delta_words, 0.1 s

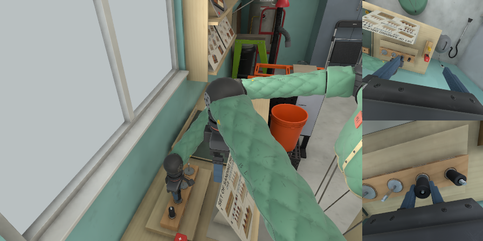R -79 936 681, 1 100 -1, -32 0 -95, 33. L 80 475 447, 0 100 0, -26 0 -97, 110. Base. Camera 1058, -4 59 81, 100 6 0

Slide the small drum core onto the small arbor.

R down 5 close 12 L right 0 B500500500
